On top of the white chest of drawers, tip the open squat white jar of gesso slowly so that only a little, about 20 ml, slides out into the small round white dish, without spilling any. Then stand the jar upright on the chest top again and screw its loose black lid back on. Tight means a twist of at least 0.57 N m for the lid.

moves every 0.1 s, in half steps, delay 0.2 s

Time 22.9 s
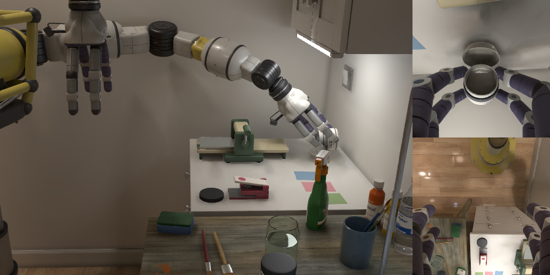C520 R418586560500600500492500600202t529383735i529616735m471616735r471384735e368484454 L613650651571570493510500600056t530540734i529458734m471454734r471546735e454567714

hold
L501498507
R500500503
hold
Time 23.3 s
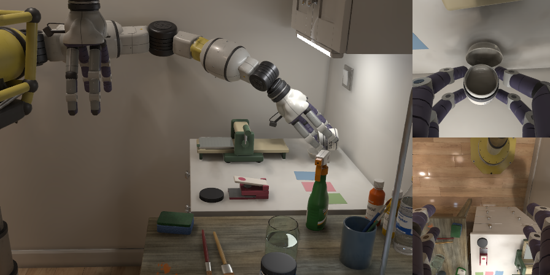C520 R418586559500600500492500600202t529383735i529616735m471616735r471384735e368485454 L613650649572569493510500600056t530540734i529458734m471454734r471546735e453567715

hold
L499498508500500497500
hold
L499498511499498496500
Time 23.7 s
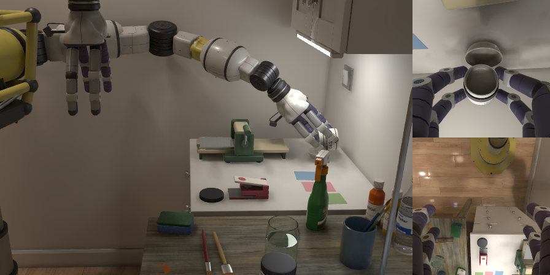C520 R418586559500600500492500600202t529383735i529616735m471616735r471384735e368485454 L613650649572569493510500600056t530540734i529458734m471454734r471546735e453567715

hold
L501500504500500500500
hold
L501500507
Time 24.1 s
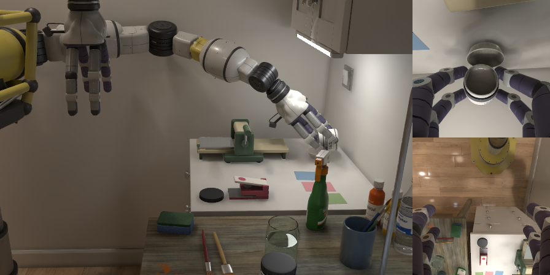C520 R418586559500600500492500600202t529383735i529616735m471616735r471384735e368485454 L613650648573568493510500599056t530540734i529458734m471454734r471546735e453567715

hold
R500498503 L500500510
hold
L499502508
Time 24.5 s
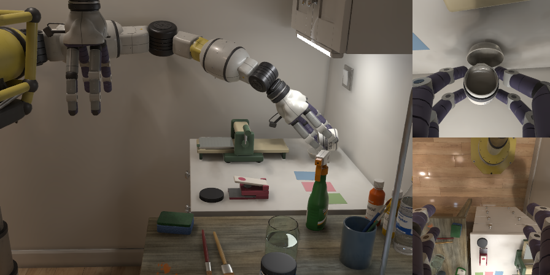C520 R418586559500600500492500600202t529383735i529616735m471616735r471384735e368484454 L613650648573568493510499599056t530540734i529458734m471454734r471546735e453567715

hold
hold
hold
hold
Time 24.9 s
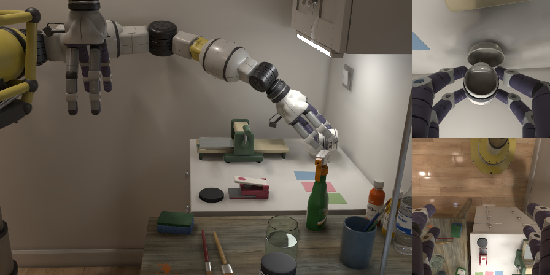C520 R418586559500600500492500600202t529383735i529616735m471616735r471384735e368484454 L613650648573568493510500599056t530540734i529458734m471454734r471546735e453567715

hold
hold
hold
L504500520499498506500
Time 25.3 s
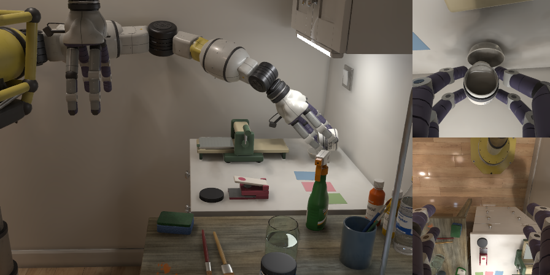C520 R418586559500600500492500600202t529383735i529616735m471616735r471384735e368484454 L613650648573568493510500599056t530540734i529458734m471454734r471546735e453567715

L510500528500496513500
L510496518500498513500
L506494501500500513500
R499500498
